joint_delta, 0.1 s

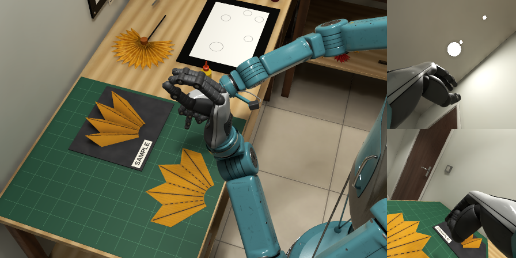R joints 54 26 -62 91 25 -28 46, 599 6 153, 31 49 -82, 78 36 51, 0, tips 21 44 80, 18 48 125, 6 43 74. L joints 47 39 -32 119 93 48 -72, 533 240 587, 88 5 46, 47 -4 -88, 18, tips 15 -31 124, 24 -63 125, 6 -63 125. Torso joints 299. Base. Camera 316 756 1196, 20 -57 -80, -95 -32 -1

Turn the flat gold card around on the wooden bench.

R495485488466478537477500t500500500i500500500m500500500 L488516472494526445508501t500500500i500500500m500500500 B500500500
